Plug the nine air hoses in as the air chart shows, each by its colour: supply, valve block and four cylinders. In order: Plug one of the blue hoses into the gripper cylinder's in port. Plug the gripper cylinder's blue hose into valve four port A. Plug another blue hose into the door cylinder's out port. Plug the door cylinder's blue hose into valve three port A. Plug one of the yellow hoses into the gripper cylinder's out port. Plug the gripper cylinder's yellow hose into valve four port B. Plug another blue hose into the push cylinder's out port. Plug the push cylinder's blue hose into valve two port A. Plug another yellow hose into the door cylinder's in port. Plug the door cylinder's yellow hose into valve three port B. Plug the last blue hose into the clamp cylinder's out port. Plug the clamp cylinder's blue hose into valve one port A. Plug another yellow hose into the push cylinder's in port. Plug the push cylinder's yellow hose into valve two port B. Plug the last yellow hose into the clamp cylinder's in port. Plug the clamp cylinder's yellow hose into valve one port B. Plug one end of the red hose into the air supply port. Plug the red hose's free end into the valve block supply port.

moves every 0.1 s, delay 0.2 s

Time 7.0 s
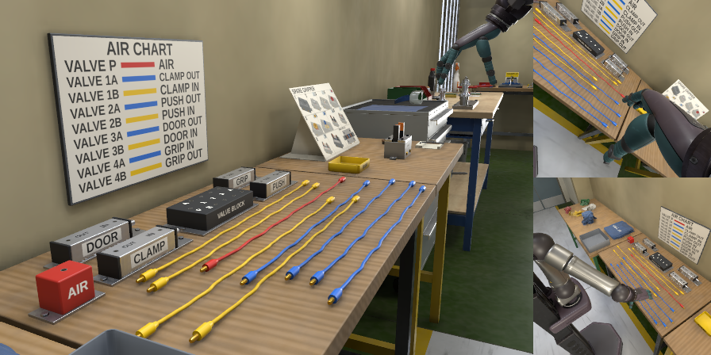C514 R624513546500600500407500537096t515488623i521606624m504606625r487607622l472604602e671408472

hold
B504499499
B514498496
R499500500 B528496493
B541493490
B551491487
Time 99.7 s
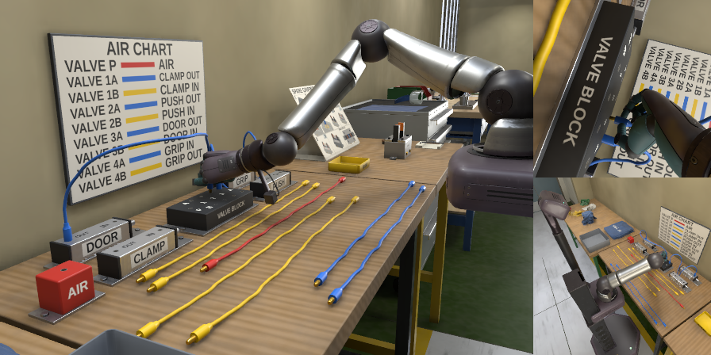C514 R463574538461545580409498458002t516534606i518557608m507545563r490542556l478541551e565489543

R501499500
R501498500
R501496500
hold
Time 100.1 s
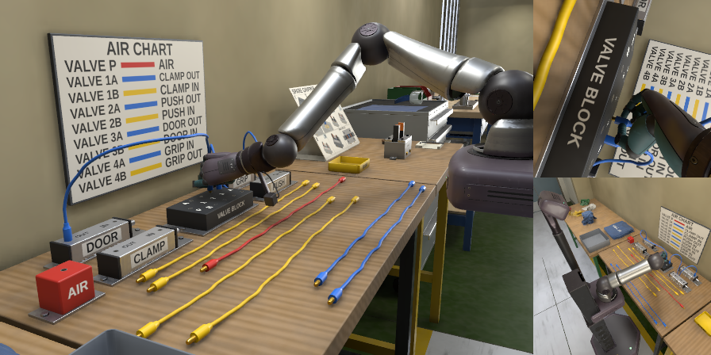C514 R463575538462546580409498458002t516534606i518557608m507545563r490542556l478541551e565491544

hold
hold
hold
hold
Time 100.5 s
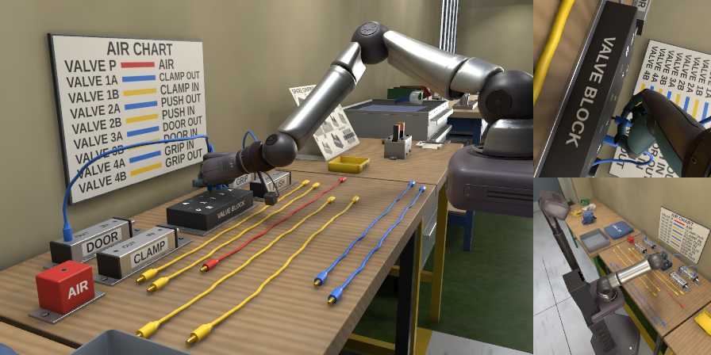C514 R463575538462546580409498458002t517534606i518557608m507545563r490542556l478541551e565491544

hold
hold
R502501502
R503503502500500501500t504524484i505477483r500501500
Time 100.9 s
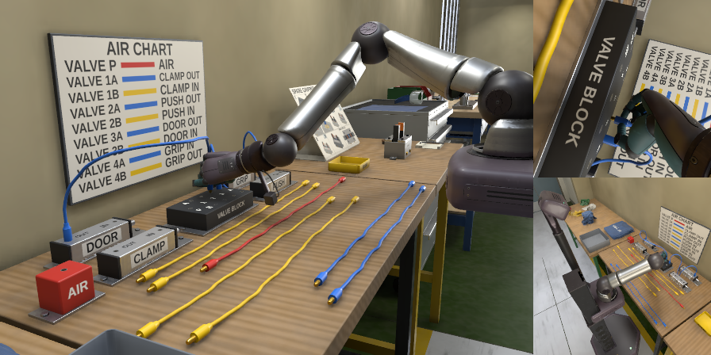C514 R463575538462546580409498458002t517534606i518557608m507545563r490542556l478541551e565491544

R504506503t504526482i506475480
R504509502
R505512503t504526482
R505513502t505526482
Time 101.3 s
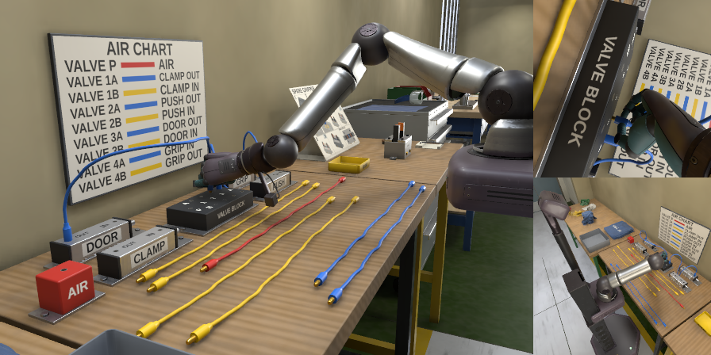C514 R463575538461545580409497458002t517535606i518558608m507545563r490543556l478541551e565491544

R505515502
R505516502
R505517502
hold
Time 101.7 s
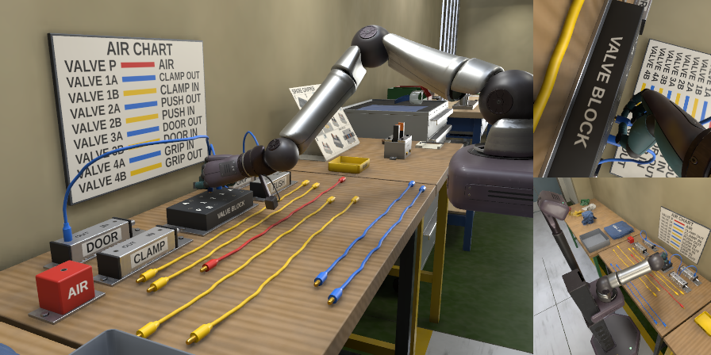C514 R464577539461545580409496458001t516536605i518559609m507545563r490543556l478541551e565493545

R503509502
R501505501
R500501500
R500499500
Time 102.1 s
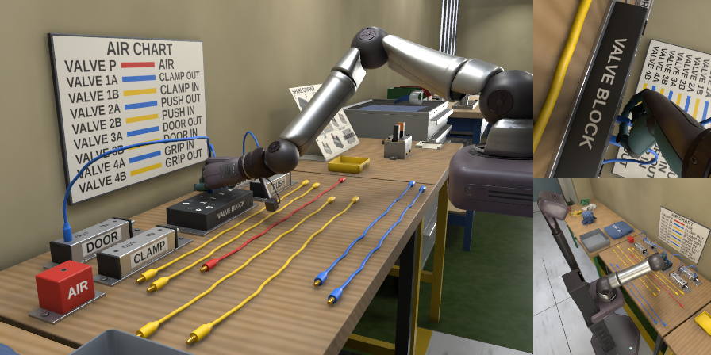C514 R464578539461545580409496458001t515536605i518559609m507545563r490543556l478541551e565494545

R500499501
R500499501
hold
hold
